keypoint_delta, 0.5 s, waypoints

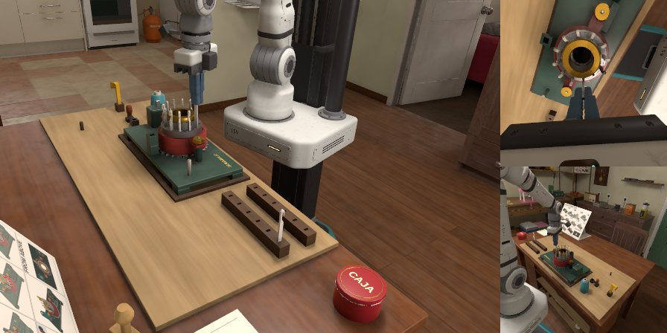R -108 347 923, 0 100 0, 44 0 90, 3. Camera 527, 3 49 87, 100 -5 0

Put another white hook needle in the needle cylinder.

R500536500502501504498501496
